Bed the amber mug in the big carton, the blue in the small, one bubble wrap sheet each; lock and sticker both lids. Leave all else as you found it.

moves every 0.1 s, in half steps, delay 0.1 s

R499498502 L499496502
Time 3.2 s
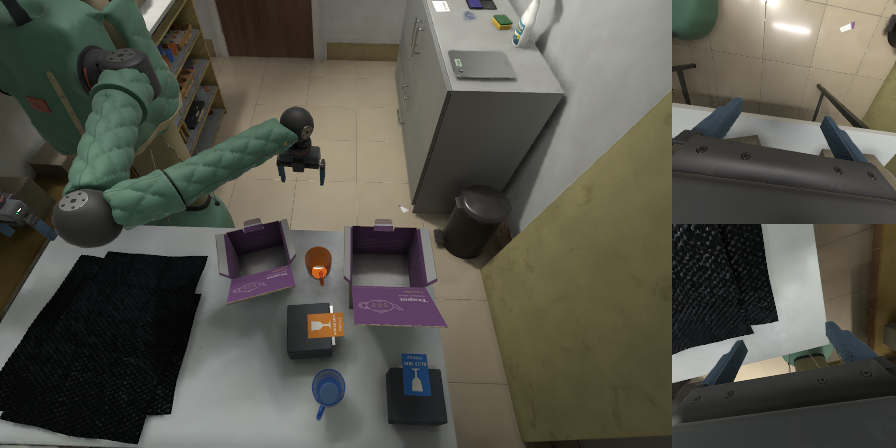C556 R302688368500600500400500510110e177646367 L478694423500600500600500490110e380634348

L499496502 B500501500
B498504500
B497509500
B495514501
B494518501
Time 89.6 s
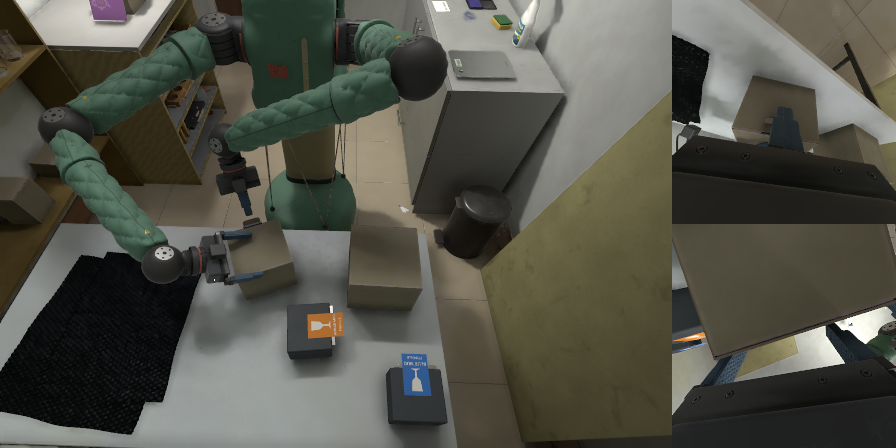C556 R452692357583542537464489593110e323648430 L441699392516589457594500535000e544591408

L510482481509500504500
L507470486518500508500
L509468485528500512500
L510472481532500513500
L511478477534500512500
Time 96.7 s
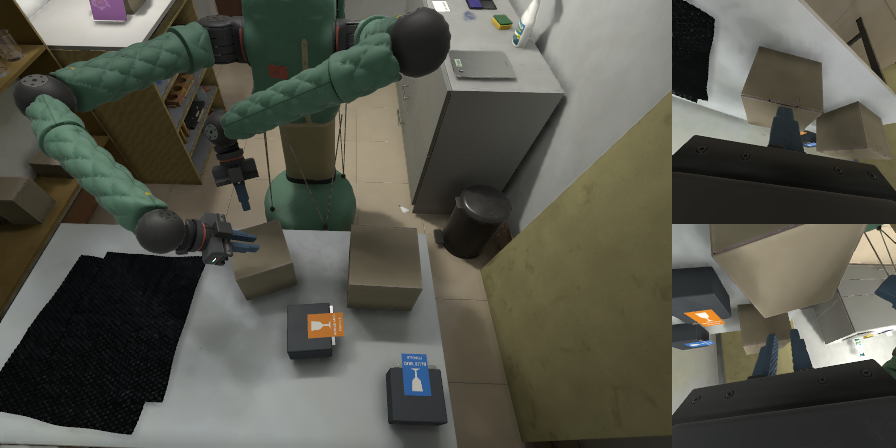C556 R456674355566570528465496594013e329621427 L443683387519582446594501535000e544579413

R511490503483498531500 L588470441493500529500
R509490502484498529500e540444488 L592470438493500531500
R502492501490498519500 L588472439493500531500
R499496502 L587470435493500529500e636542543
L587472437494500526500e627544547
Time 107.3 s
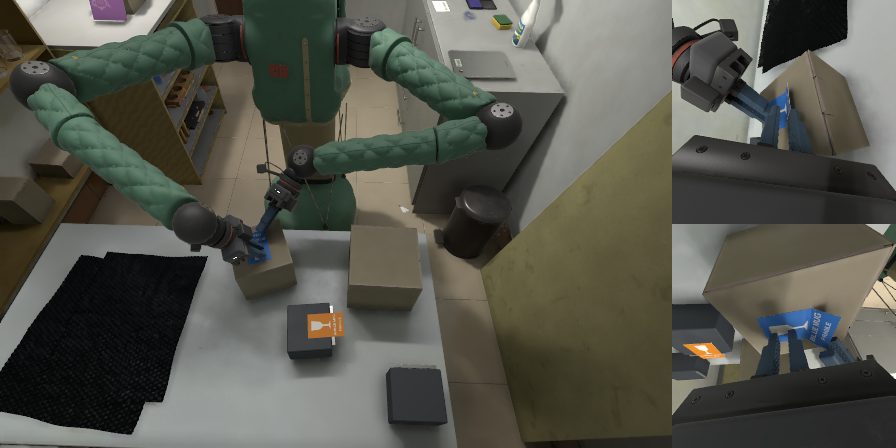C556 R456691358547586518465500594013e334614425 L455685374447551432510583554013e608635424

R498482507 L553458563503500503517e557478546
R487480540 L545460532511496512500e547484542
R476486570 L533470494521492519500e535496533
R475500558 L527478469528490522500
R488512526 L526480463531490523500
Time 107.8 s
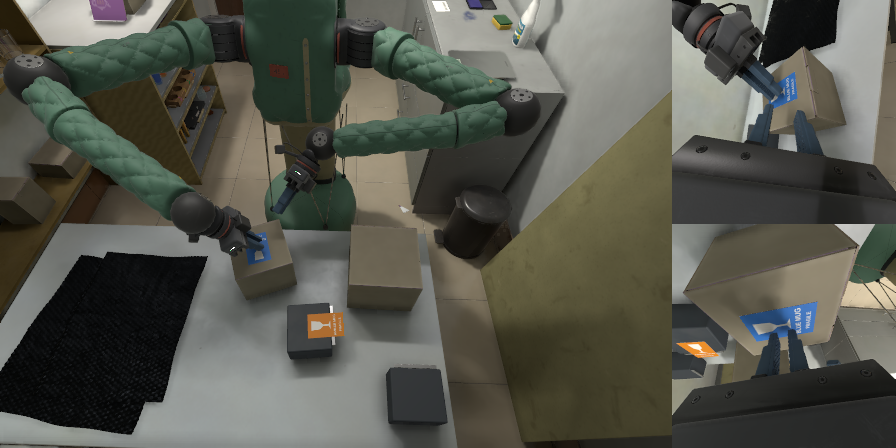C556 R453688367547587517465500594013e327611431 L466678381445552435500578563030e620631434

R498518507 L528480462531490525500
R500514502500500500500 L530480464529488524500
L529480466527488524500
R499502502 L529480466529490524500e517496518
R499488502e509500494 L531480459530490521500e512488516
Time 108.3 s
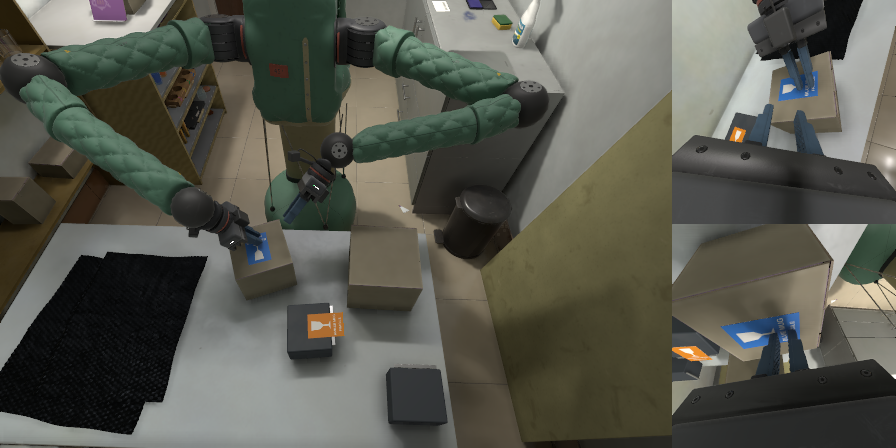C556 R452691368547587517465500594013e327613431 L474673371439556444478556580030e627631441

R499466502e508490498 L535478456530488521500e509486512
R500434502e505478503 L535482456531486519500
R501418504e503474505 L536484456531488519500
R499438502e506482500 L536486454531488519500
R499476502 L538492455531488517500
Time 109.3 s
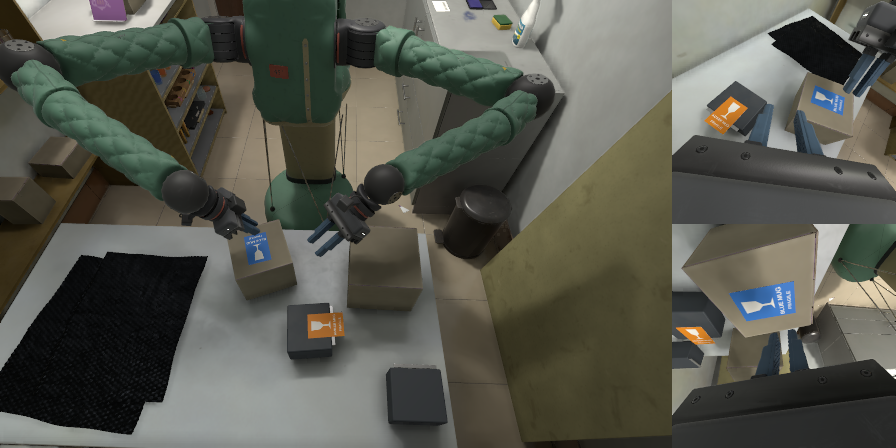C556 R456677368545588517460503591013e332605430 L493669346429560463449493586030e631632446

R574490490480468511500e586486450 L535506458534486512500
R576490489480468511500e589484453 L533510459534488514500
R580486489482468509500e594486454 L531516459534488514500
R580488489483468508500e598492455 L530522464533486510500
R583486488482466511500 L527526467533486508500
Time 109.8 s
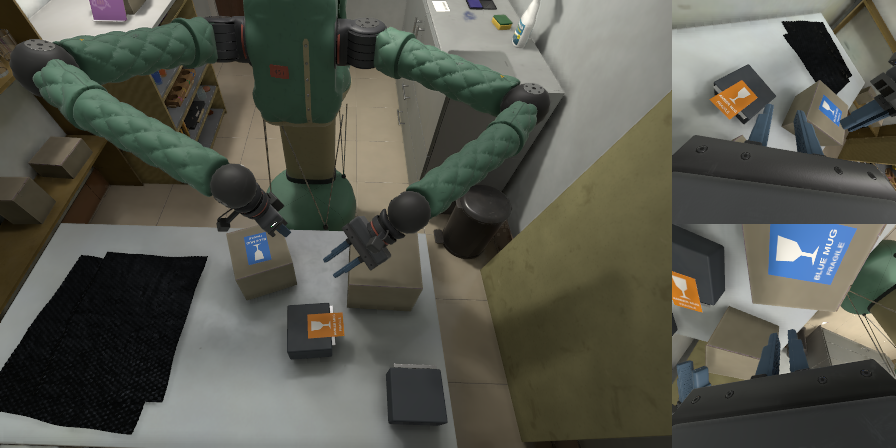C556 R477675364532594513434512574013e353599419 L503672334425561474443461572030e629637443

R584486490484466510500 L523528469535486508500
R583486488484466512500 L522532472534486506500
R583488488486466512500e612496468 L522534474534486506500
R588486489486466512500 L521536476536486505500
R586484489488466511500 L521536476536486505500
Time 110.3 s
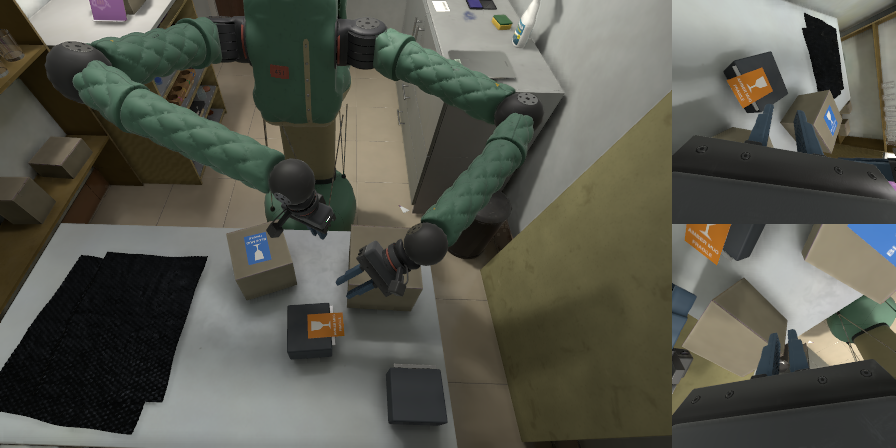C556 R499672360519598508413513548013e380595412 L510681326423562484439437548030e625640438

R582486488488466511500 L519538477536486503500
R573488488489466513500 L517538477534486504500
R570488491491466515500 L518538479534486504500e465518467
R568488491491464513500e610508493 L519538479534486506500
R566486492491466513500e606510496 L514540480534486506500
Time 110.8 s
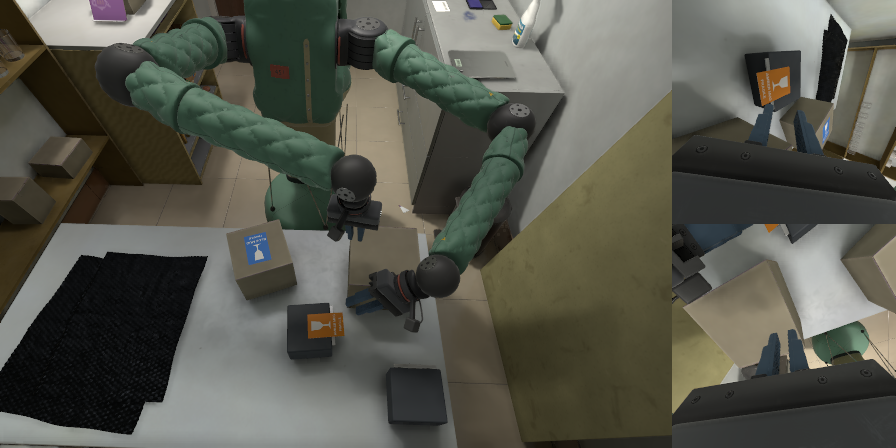C556 R520670357505600503402504518013e406594409 L515692320422562495438423517030e619644433

R538490495494480508500 L500548484528490503500
R513496501 L486552487519492501500
L482534494
hold
R499496504500500500500 L499494502
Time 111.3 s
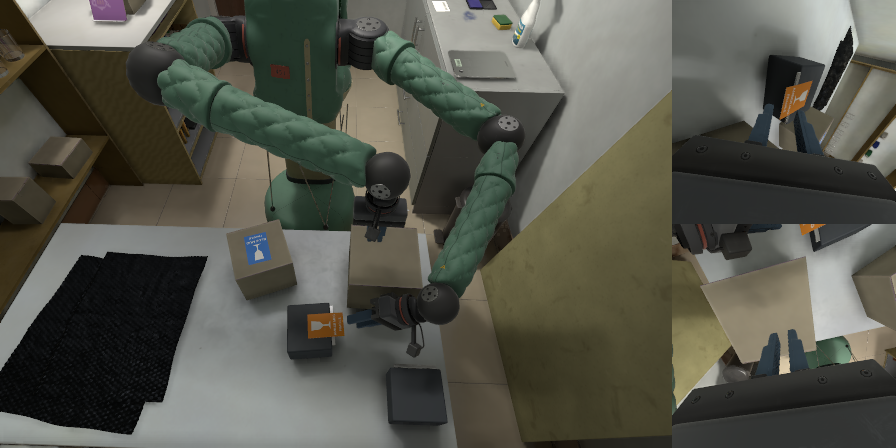C556 R527669356500600500400500505013e413594410 L515703316420560501440420498030e614648429

R501496504
hold
hold
R496496501 L494496501
L495494503
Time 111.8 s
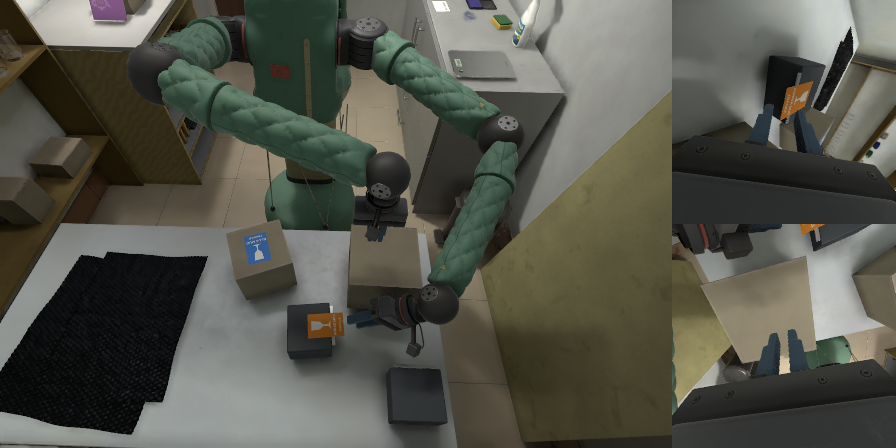C556 R528669356500600500400500505013e413594410 L515703316420560500440420499030e614648429

R496494501
R497496503
hold
hold
L484508502
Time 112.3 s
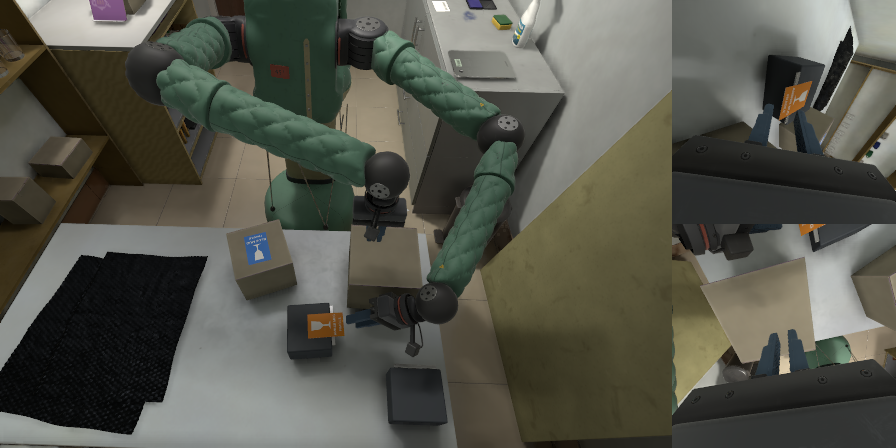C556 R527669356500600500400500505013e413594410 L514703316420560500440420499030e614648429

L469518501
L455516501
L455504501500500500470
L467490502
L488482503
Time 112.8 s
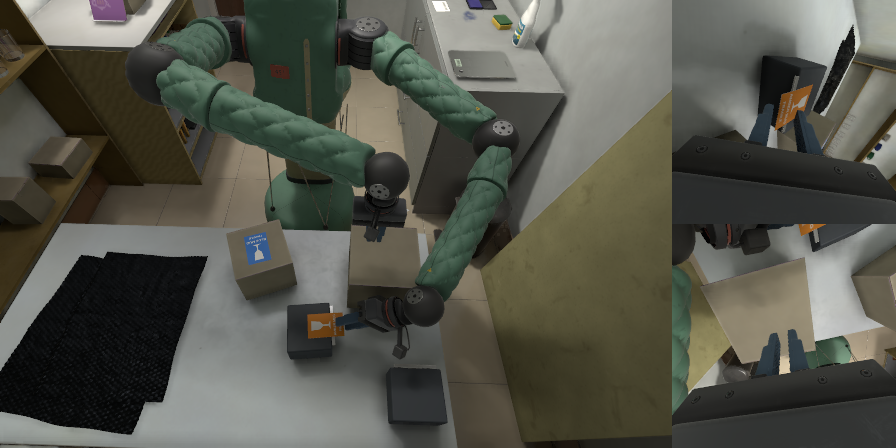C556 R527669356500600500400500505013e413594410 L507706316420560501440420499030e610650426

L491482504
hold
hold
hold
hold
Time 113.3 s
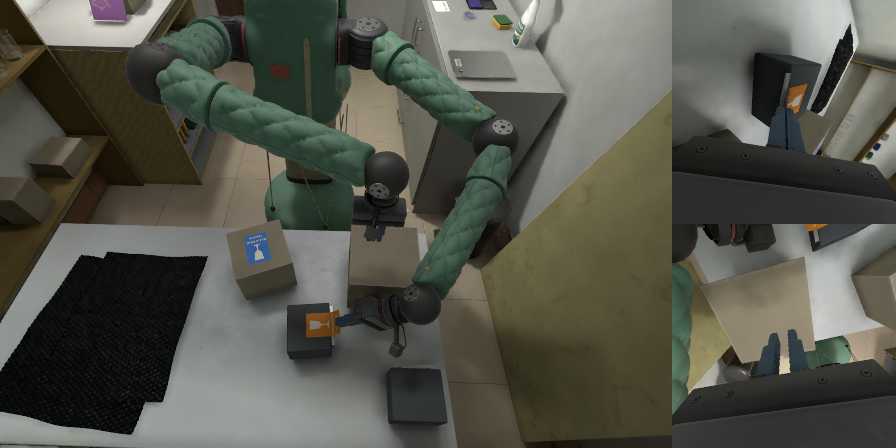C556 R527669356500600500400500505013e413594410 L506704316420560501440420499000e610649426

hold
hold
L505482503
L513464503
L517450504
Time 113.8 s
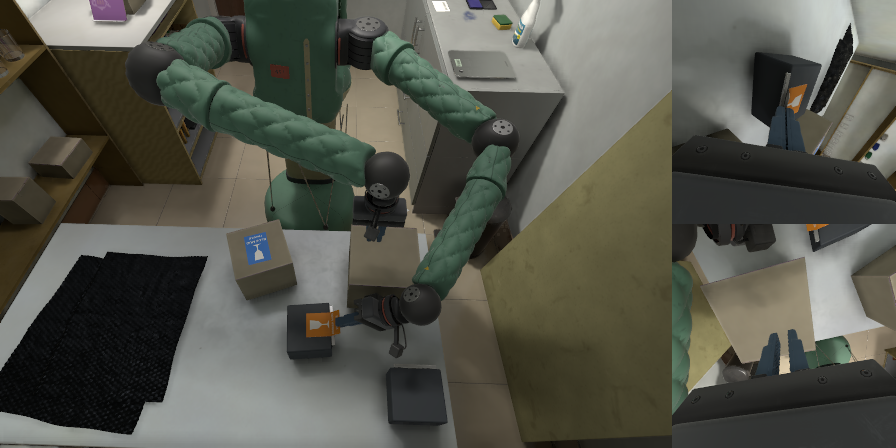C556 R527669356500600500400500505013e413594410 L506702316420560501440420498000e611648426

L516444504
R499496502e515520494 L516424504500502500500e495474495
Re516516496 L514400507e497464497
L517394518501504504500e505470505
L525404535500506508500e518484516
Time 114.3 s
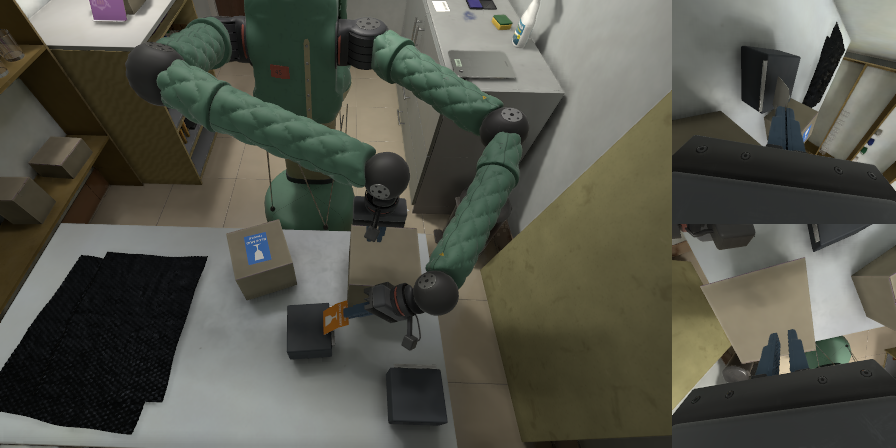C556 R527669356500600500400500505013e413594410 L511683317420560501440420499000e615638429

L544430553500506510500
L559460572500508510500
L568480582500508510500
L568490584500508510500
L568496584501506512500
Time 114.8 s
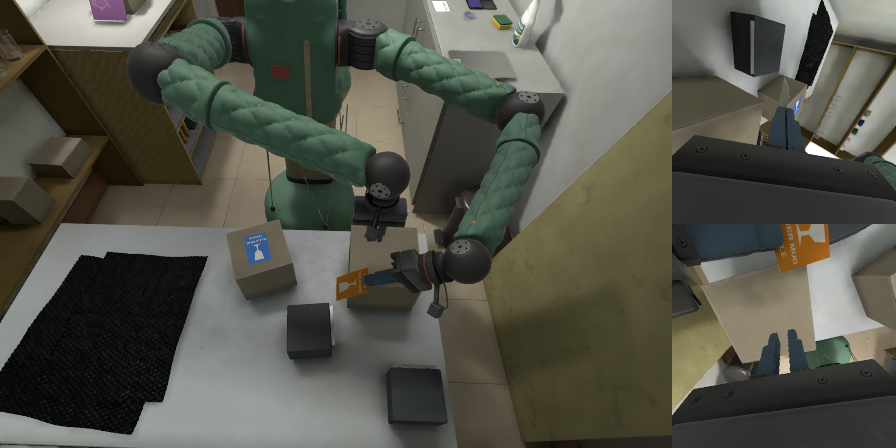C556 R527669356500600500400500505013e413594410 L525671333415553506448415503000e631639445

L569500586501508512500e554520569
L568500584500508510500
L563500579501506506500
L540502552501504504500
L513498519
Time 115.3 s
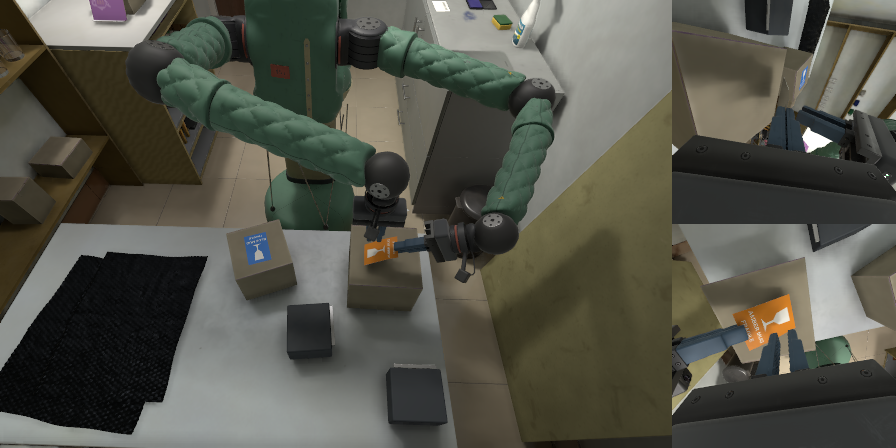C556 R527669356500600500400500505013e413594410 L542671354411545511455411504000e644642464

hold
hold
hold
L499496504
R500494506
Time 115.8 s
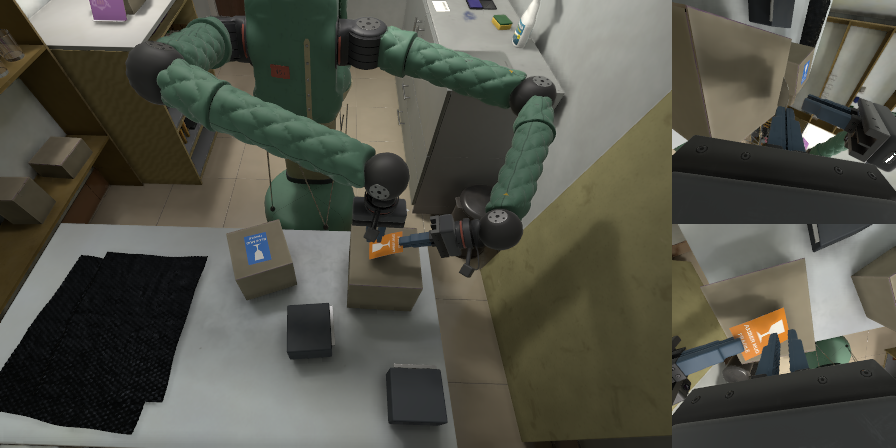C556 R527669356500600500400500505013e413594410 L543671355411545512456411505000e645642464

R500494506 L500496506
hold
hold
R500502502 L498500500
R504534501 L498524500
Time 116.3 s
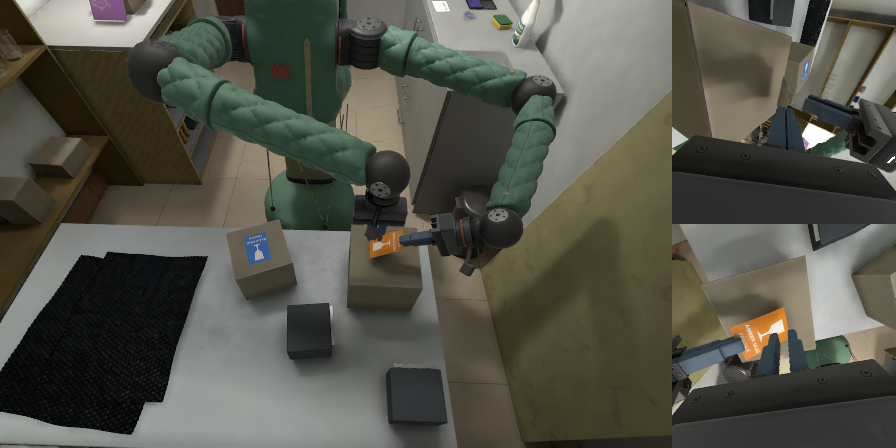C556 R527668356500600500400500505013e413593410 L543671355411545512456411505000e645642465

R506566500 L498550500
R508574500 L498554499
R510560500 L498542500
R507542502 L497522503
R501528504
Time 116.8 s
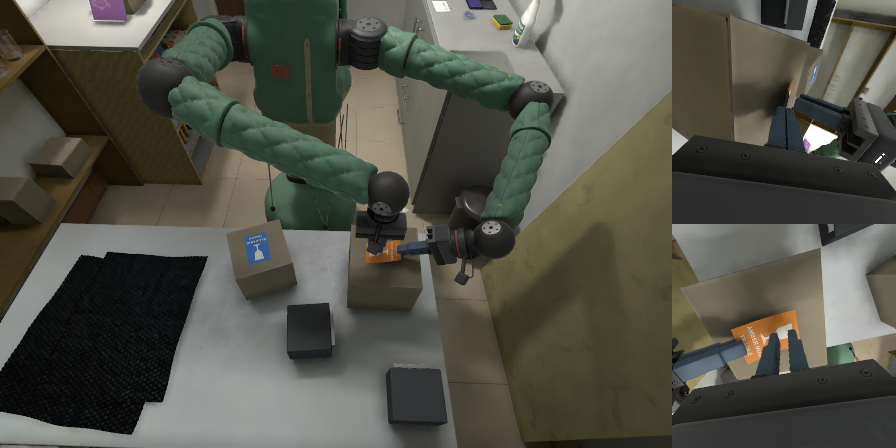C556 R530684355500600500400500505013e416603407 L543683355411544512456410505000e644646464

R499514504 L497498505
R499508502 L497498503500500500513
R499508502
L498494500500500500500
L504492501
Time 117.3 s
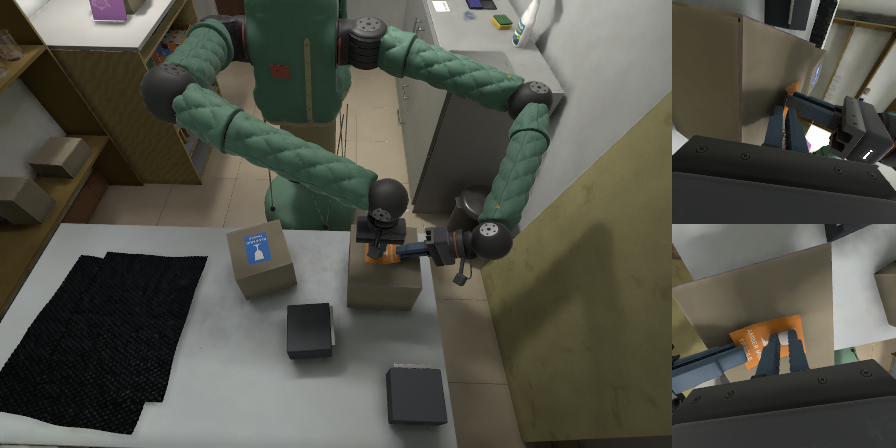C556 R530687356500600500400500505013e416604407 L543683355411545512456411505013e644646464

L512488499
L531484499
R497500503 L549482496e500494498
R497490503 L572470492
R504480501 L580458490
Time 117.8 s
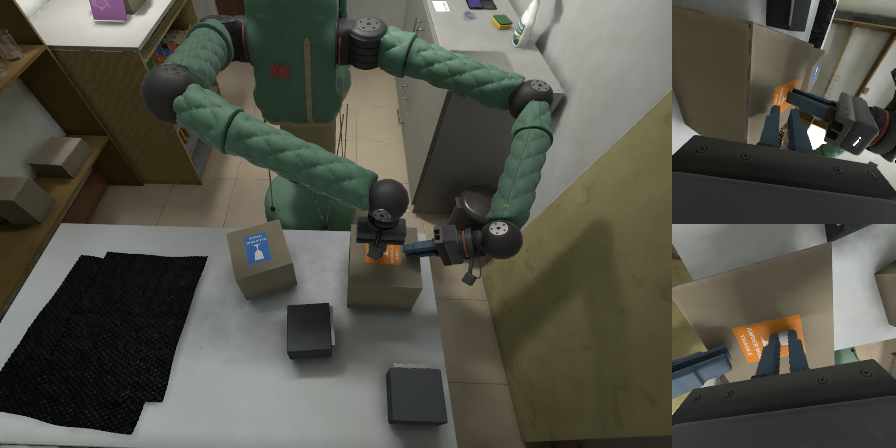C556 R530687356500600500400500505013e416604407 L549681354411545511455411504013e645645466

R539478501e556512503 L554466495
R570486501e590522505 L517484502
R558502500e577528504
R522514499
R498514500
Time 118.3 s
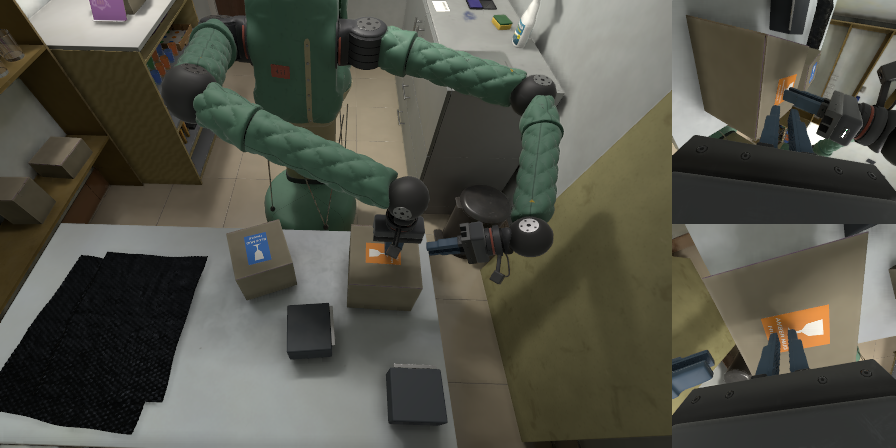C556 R541686355500600500400500505013e427605408 L561676353411545511456410505013e647644468

R495508503
R497502503
R499500502
R499486502
R499464502
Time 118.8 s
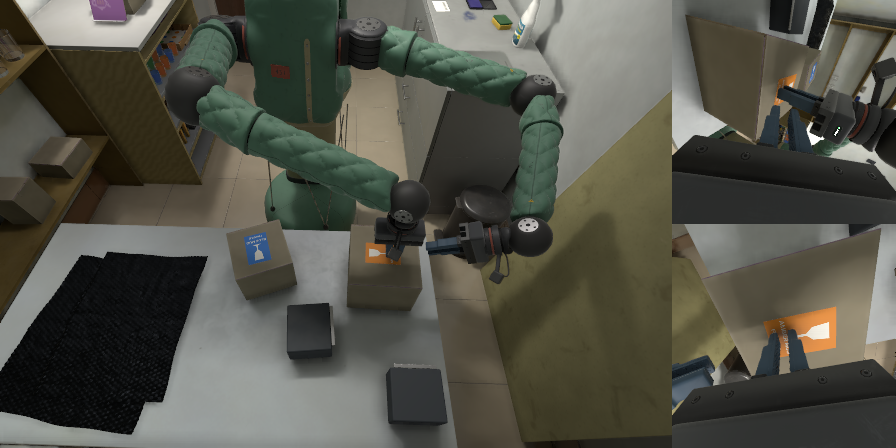C556 R541687355500600500400500505013e427605408 L561676353411545511455411505013e647644468

R499434502
R495410503500500500540 L500488502500500500540
R475400506500500500540 L513456501500500500540
R451400508500500500540e469458510 L526422498500500500540
R438402509500500500539 L530402497500500500526
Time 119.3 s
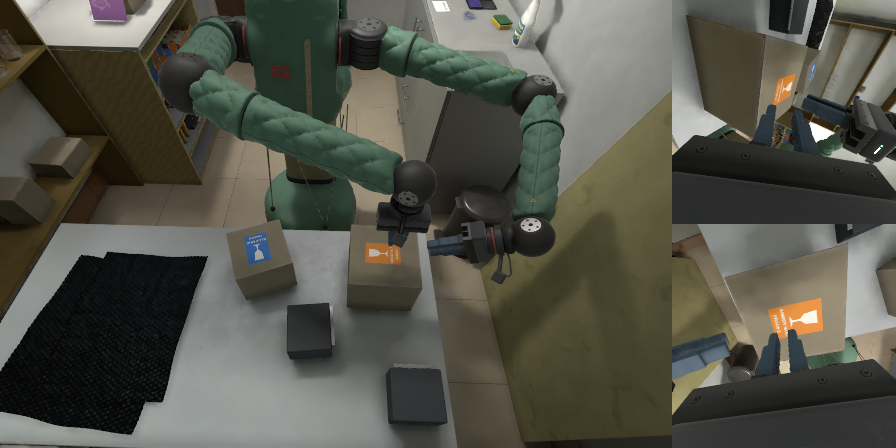C556 R538668355500600500400500505032e421594410 L563671352411544512456410504045e647642469

R441406511 L529406499
R463442507500500500500 L520440499
R486476503
R500498502
L500498502
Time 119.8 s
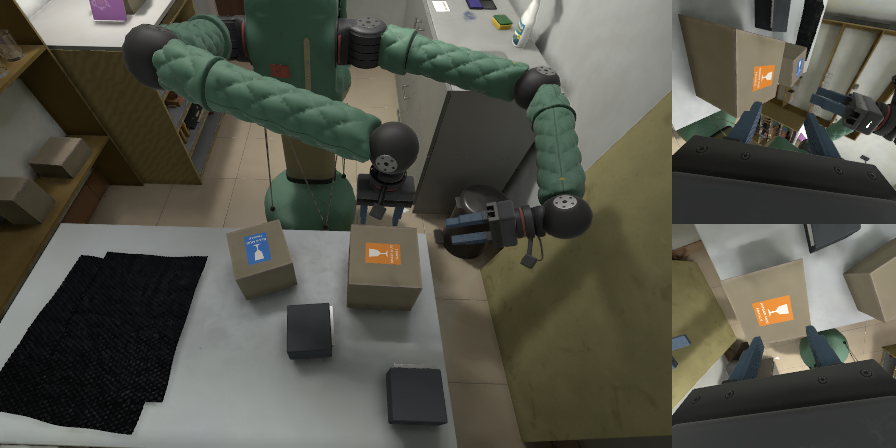C556 R529653357500600500400500505060e414588412 L568656352411545512456410504060e647639469

hold
hold
hold
hold
L498498500
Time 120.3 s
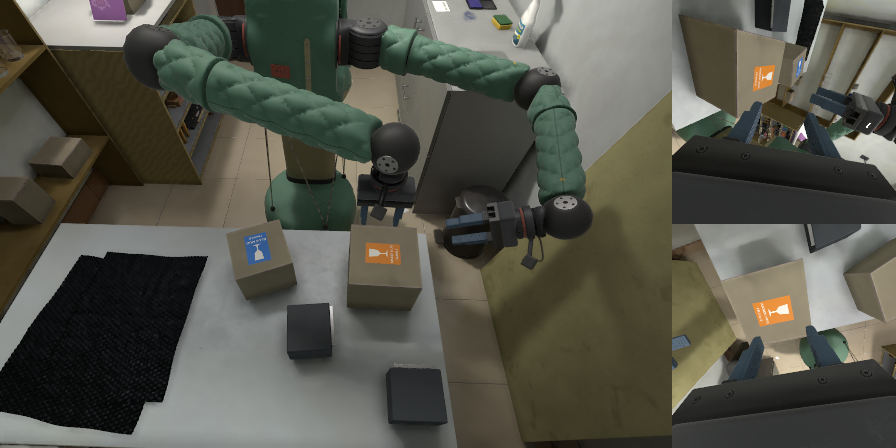C556 R529653357500600500400500505060e414587412 L568656352411544512456410504060e647638469

hold
hold
R496498501
L496496501
R496498501 L496496501
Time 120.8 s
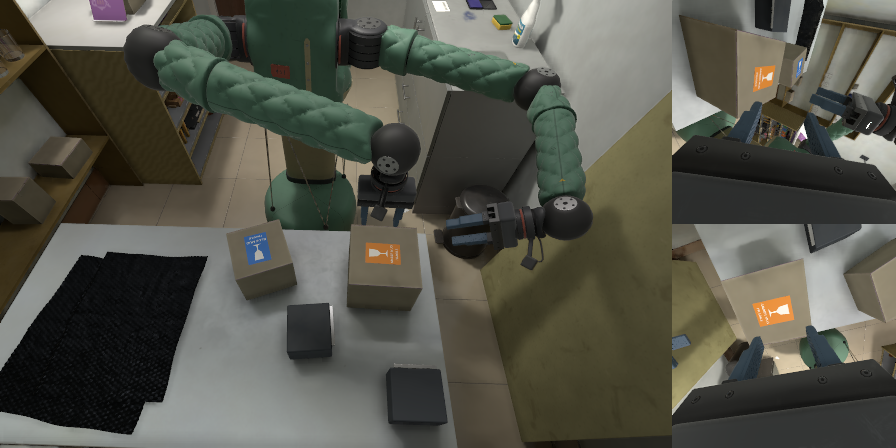C556 R529654357500600500400500505060e414588412 L568656352411544512456410504060e647639469

hold
hold
hold
hold
hold
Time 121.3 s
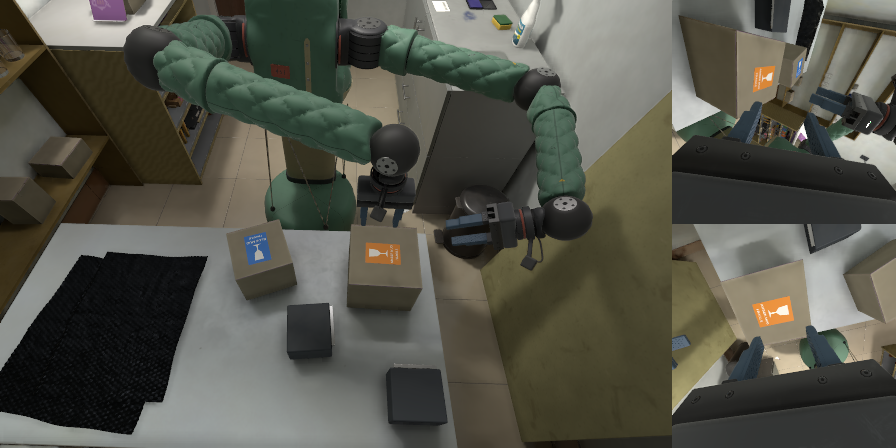C556 R529654357500600500400500505060e414588412 L568656351411544512456410504060e647639469

hold
hold
hold
hold
hold
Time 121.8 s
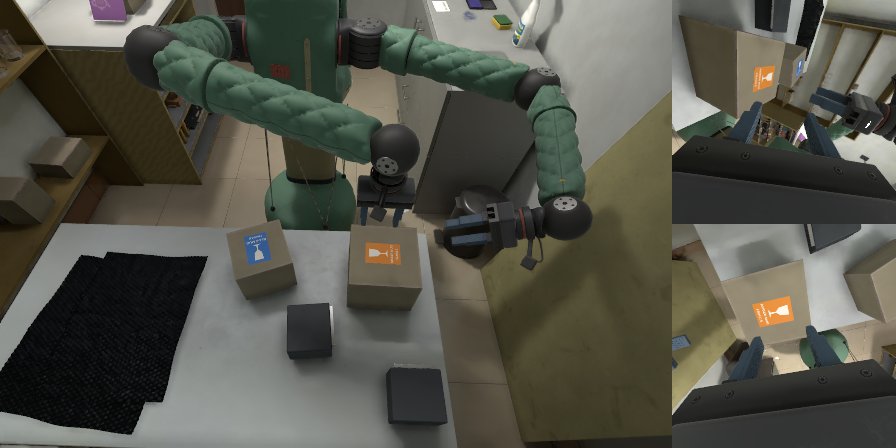C556 R529654357500600500400500505060e414588412 L568656351411544512456410504060e647639469

done
